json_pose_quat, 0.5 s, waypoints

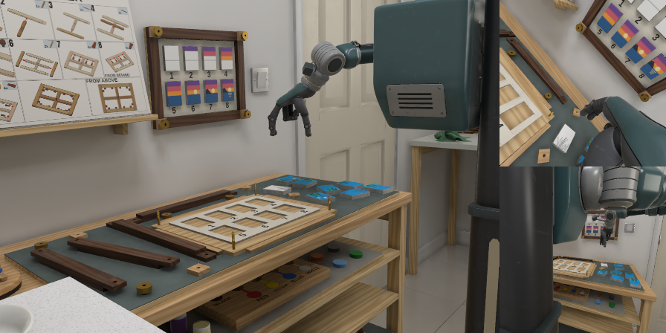R 492 -117 202, 0 0 -100, 96 28 0, 89, tips 15 -6 124, 24 98 125, 6 100 125, -10 40 66, -22 39 60. Base. Camera -322 891 357, 68 -70 -19, -72 -69 -4
{"arm": {"position": [0.492, -0.117, 0.202], "rotation": [0.002, 0.601, 0.800, 0.001], "gripper": 0.089, "thumb": [0.015, -0.006, 0.124], "index": [0.024, 0.098, 0.125], "middle": [0.006, 0.100, 0.125], "ring": [-0.010, 0.040, 0.066], "little": [-0.022, 0.039, 0.060]}, "base": [0.000, 0.000, 0.000]}

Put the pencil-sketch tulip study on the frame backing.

{"arm": {"position": [0.549, -0.131, 0.107], "rotation": [0.001, 0.635, 0.773, 0.002], "gripper": 0.076, "thumb": [0.015, 0.003, 0.124], "index": [0.024, 0.092, 0.126], "middle": [0.006, 0.093, 0.125], "ring": [-0.010, 0.040, 0.065], "little": [-0.021, 0.039, 0.060]}}
